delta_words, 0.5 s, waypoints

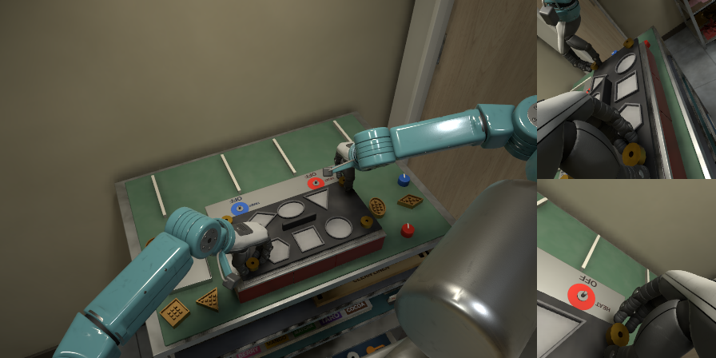R 155 745 685, 0 100 0, -8 0 100, 25, tips 15 26 124, 24 66 126, 6 67 125. L -58 746 465, -2 100 0, -69 -1 -72, 25, tips 16 -27 124, 24 -66 125, 6 -66 125. Base. Camera 1683, -2 73 68, 100 3 0

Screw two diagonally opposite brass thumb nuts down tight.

R down 1 near 1 ccw 52 open 3t499499500i500503500m500502501 L right 1 tipaway 1 ccw 52 open 4t500502500i500498500m501497500 B500500500
